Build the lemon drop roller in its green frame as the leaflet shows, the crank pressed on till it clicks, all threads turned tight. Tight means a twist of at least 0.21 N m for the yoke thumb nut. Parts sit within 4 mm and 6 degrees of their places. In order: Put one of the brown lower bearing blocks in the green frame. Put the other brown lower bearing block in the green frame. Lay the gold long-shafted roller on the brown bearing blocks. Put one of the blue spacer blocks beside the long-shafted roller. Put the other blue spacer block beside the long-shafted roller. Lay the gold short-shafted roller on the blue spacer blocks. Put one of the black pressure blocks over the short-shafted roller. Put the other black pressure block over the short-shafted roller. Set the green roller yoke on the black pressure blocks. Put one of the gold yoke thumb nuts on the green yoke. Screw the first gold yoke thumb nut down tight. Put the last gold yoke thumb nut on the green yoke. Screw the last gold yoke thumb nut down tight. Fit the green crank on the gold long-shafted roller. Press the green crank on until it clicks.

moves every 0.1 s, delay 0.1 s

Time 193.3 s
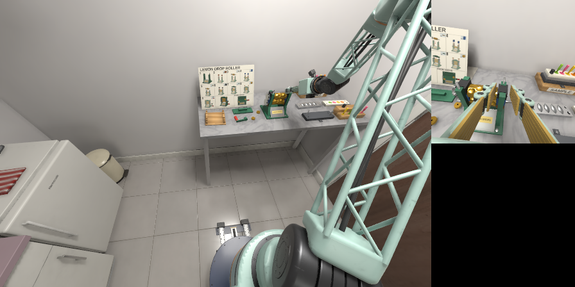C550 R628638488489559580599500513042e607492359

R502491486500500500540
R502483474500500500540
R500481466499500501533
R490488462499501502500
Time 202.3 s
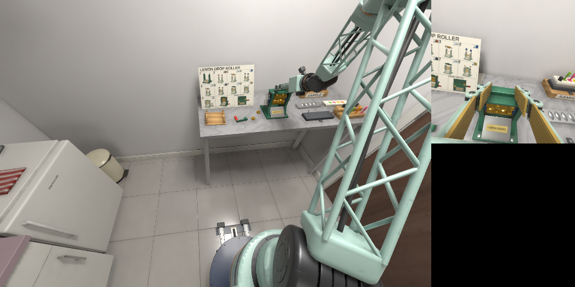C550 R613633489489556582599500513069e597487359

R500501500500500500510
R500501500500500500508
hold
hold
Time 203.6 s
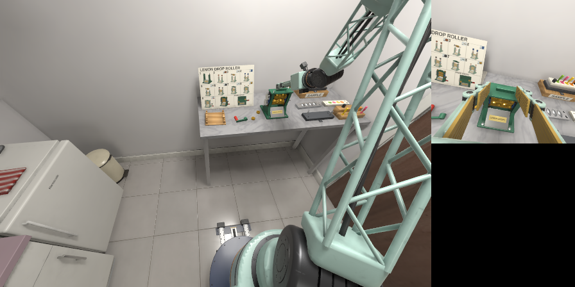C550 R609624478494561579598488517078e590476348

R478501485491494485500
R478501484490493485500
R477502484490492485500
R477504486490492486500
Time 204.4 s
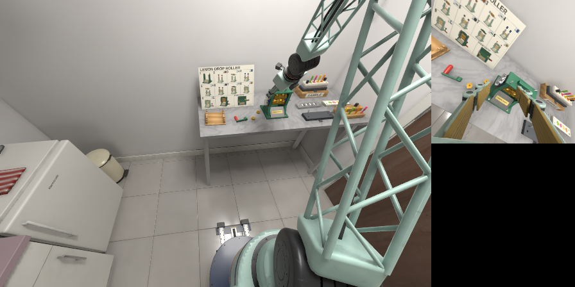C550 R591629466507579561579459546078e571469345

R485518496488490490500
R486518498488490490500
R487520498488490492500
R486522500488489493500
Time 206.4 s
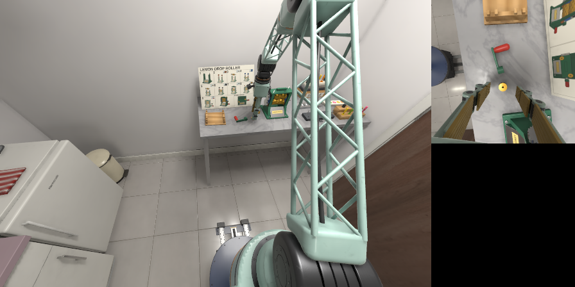C550 R569671468500600499513501599078e562506383

hold
hold
R500503500500500500468
R501507499
R501514499
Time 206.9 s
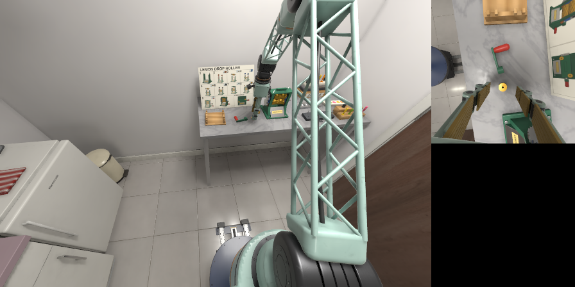C549 R569671469500600500513500599078e562506383

R500517499
R500515500
R500509500
R500503500501500500500
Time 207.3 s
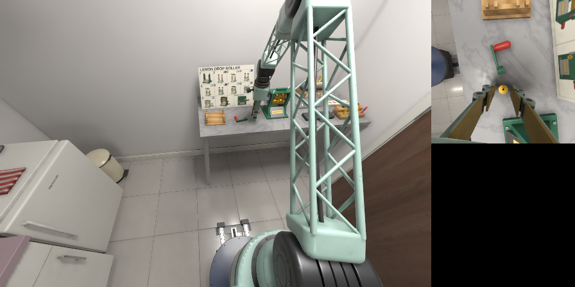C550 R569678468500600499513501599046e562510385

hold
hold
R500500500500500500472
hold
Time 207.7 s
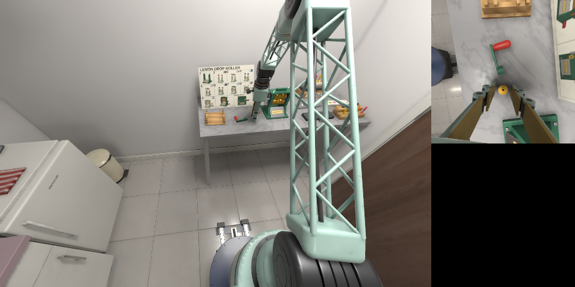C550 R569678468500600500513500599046e562510385

hold
hold
hold
hold
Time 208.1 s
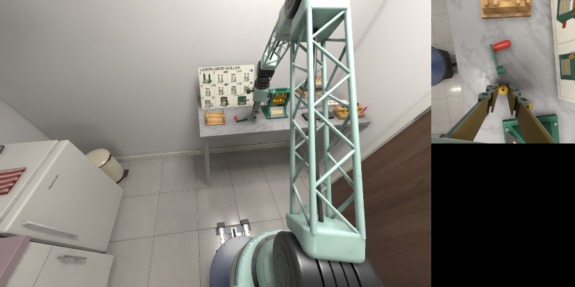C550 R569678468500600500513500599026e562510385

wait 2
R500495500
R501488500
R503479500500498500500
R506473500499495500500
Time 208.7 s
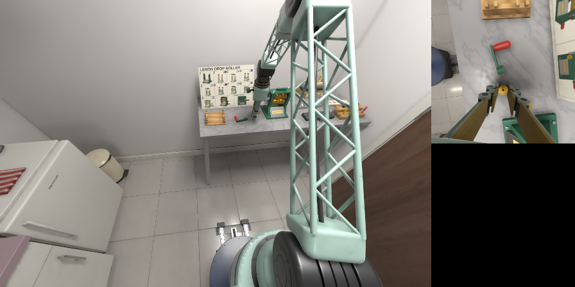C550 R569675468500600500513500599026e563507383

R513465500498490500500
R518460501499485501500
R521455501499483501500
R522455501499483500500
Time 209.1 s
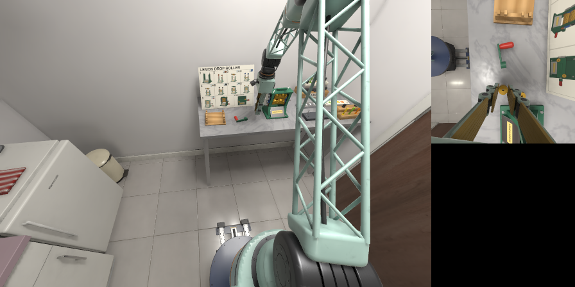C550 R574662468500600500498500600026e565501379

R523455501499482500500
R523455502500482500500
R522458502500483500500
R523462504500483499500
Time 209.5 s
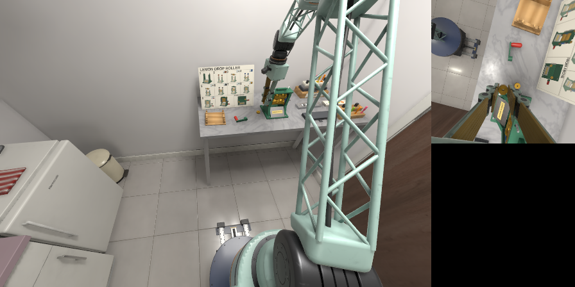C550 R583642469499600500472500596026e570493371

R523468507499483499500
R525475510499483500500
R530480516499483500500
R535484521500483500500
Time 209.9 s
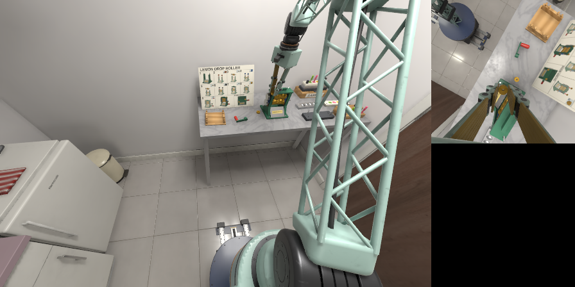C550 R595626473499600499445501583026e576492369

R538492526500483500500
R540499529501483500500
R538506531502483499500
R535508530502485499500
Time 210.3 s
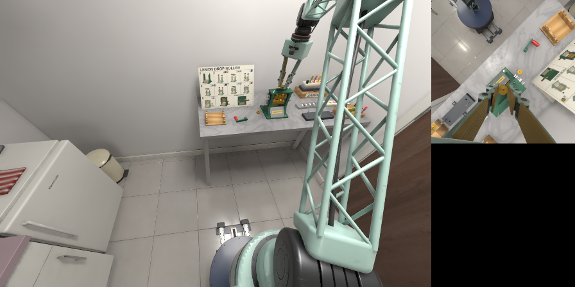C550 R612622484498600498425500566026e586505378

R530508526502487499500
R524508520502490499500
R516505513502493499500
R509503509502496498500
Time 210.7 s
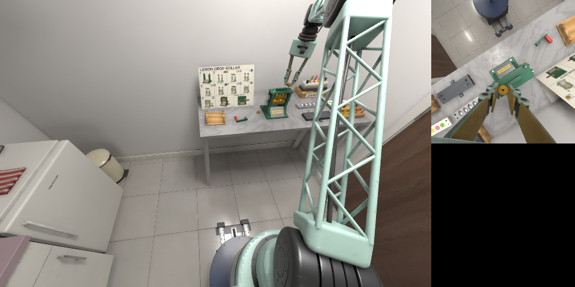C550 R622625493498600498415500553026e591515384

hold
hold
R500500500
hold
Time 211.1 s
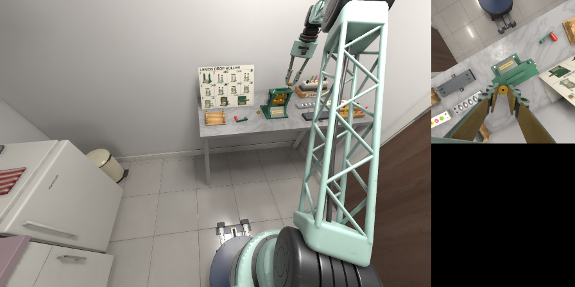C550 R625626495500600500413500549026e592517385

hold
hold
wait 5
R501500502
R502501504
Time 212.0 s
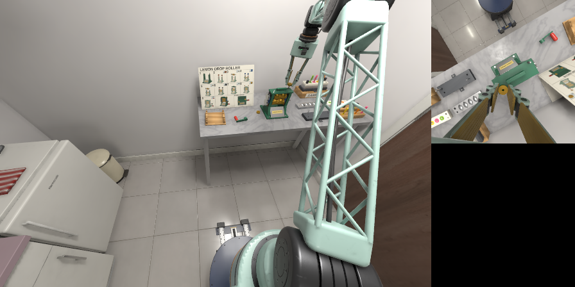C550 R625626495500600500413500550026e592518385

R504502508
R505504509
R504506507
R502508503
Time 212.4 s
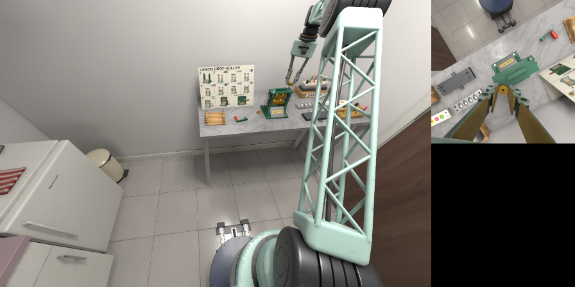C550 R627627499500600499413500550026e593523388

R501508500501500500500
R500509499
R500508500
R500505500
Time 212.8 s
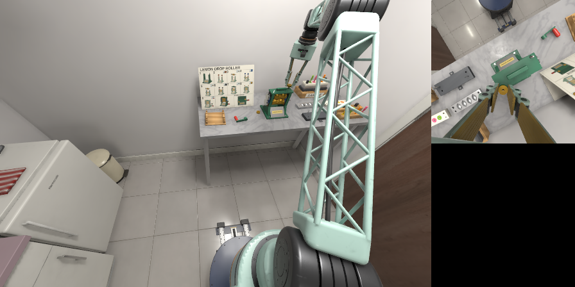C550 R627630499500600500413500550026e593524388

R500503500
hold
hold
R500502500500517500500
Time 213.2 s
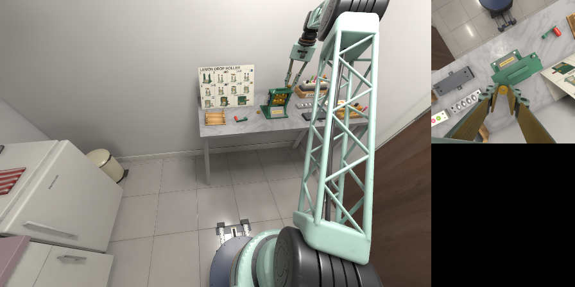C550 R627631499500600500413500550026e594524388

R500502500500535500500
R500502500500541500500
R500502500500541500500
R500502500500542500500
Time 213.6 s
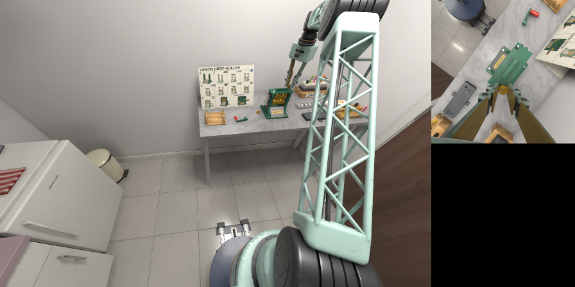C550 R627631499500600500453500588026e594524388

R500502500500542500500
R500502500500541500500
R500502500500542500500
R500502501500542500500
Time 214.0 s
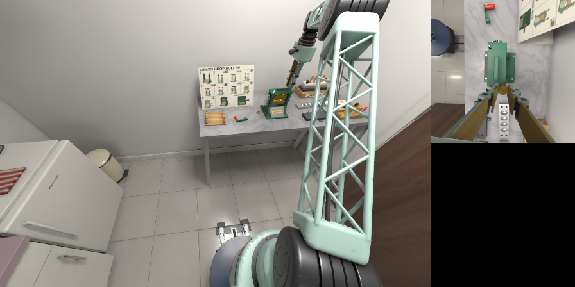C550 R627631499500600500513500599026e593523388

R500502501500542500500
R500502501500542500500
R500502501500541500500
R500502501500541500500
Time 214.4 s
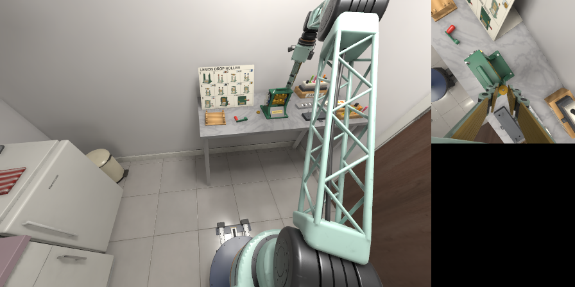C550 R627631499500600500569500573026e593524388

R500502501500542500500
R500502501500542500500
R500502501500541500500
R500502501500542500500
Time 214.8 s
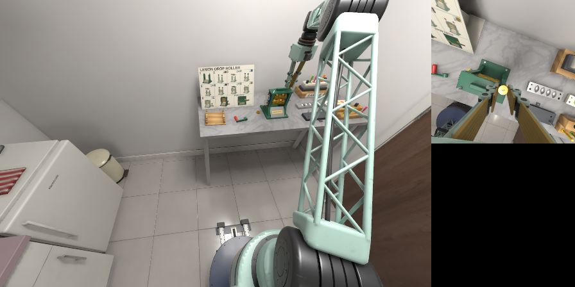C549 R627631499500600500598500519026e593524388

R500502501500542500500
R500502501500541500500
R500502501500541500500
R500502501500542500500
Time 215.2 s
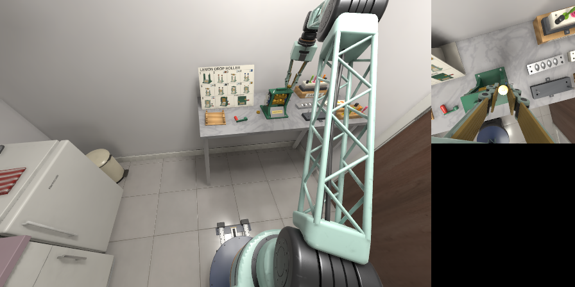C549 R627631499500600500591500458026e594524388

R500502501500542500500
R500502501500542500500
R500502500500541500500
R500502500500541500500
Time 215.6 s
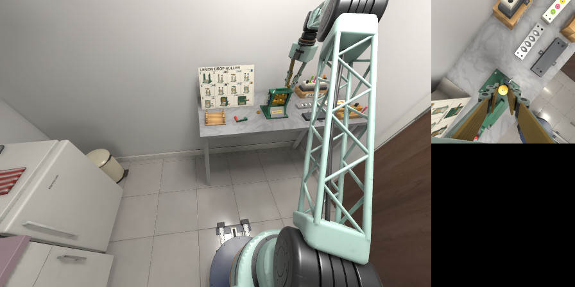C550 R627632499500600500549500413026e594524388

R500502500500542500500
R500502500500542500500
R500502500500542500500
R500502500500542500500
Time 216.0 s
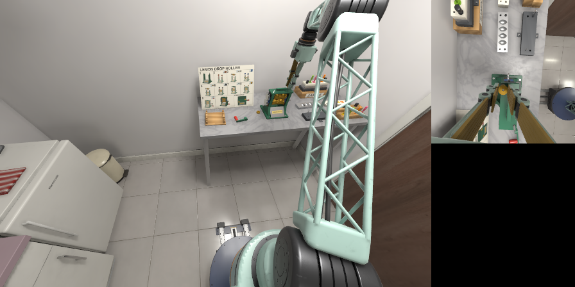C550 R627632499500600500489500401026e594524388

R500502500500541500500
R500502500500541500500
R500502500500542500500
R500502500500542500500
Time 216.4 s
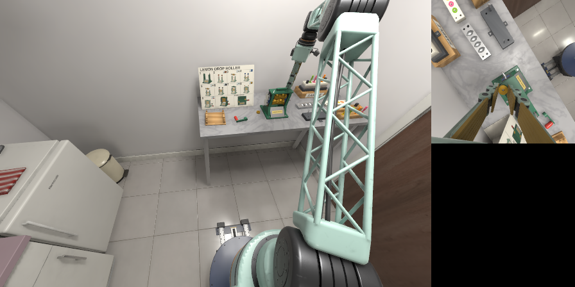C550 R627632499500600500439500421026e594524388

R500502500500542500500
R500502500500542500500
R500502500500542500500
R500502500499541500500
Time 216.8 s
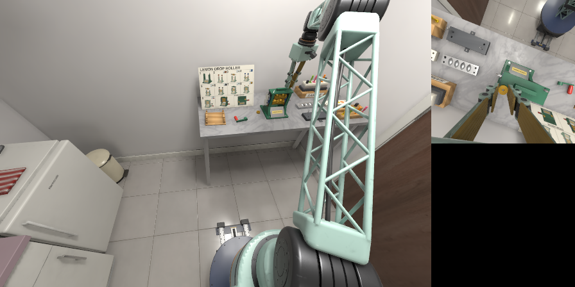C550 R627632499500600500402500479026e594524388

R500502500499532500500
R500502500500516500500
hold
hold
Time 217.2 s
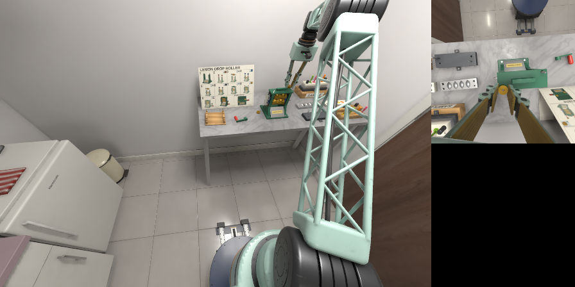C549 R627632499500600500400500508026e594524388

R500502500500500500510
R500502500500500500507
hold
hold
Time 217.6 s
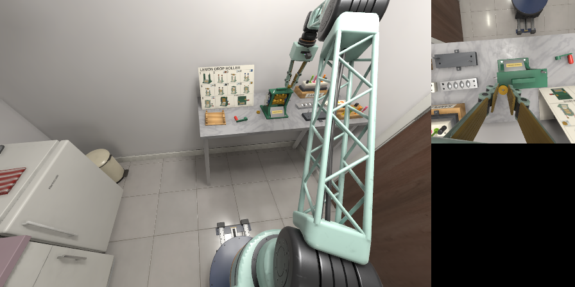C550 R627632499500600500400500508026e594524388

hold
hold
hold
hold
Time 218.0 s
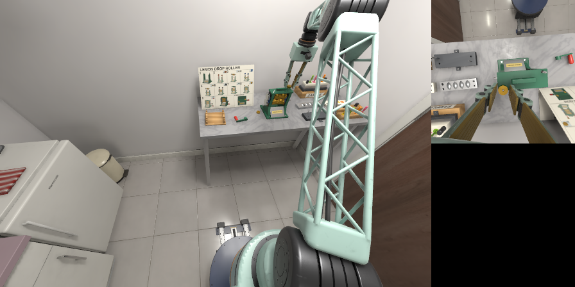C550 R627632499500600500400500508034e594524388

R500498500
R500493500
R500489500500497500500
R500490500500483500500
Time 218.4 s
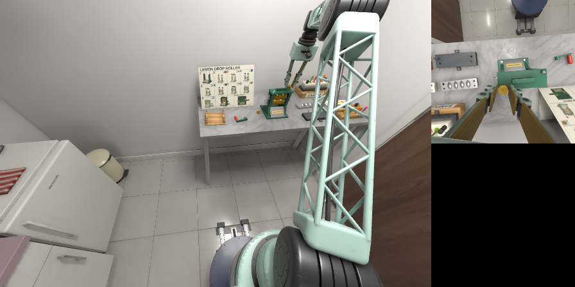C550 R627630499500600500400500506034e594523388

R500496500500468500500
R500499501500460500500
R500499501500458500500
R500500500500459500500
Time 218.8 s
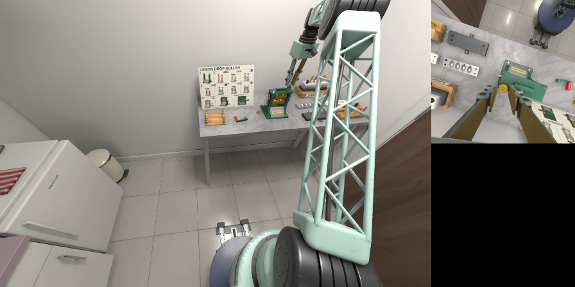C550 R627628499500600500408500461034e593523388

R500500500500459500500
R500500500500459500500
R500500500500459500500
R500500500500459500500
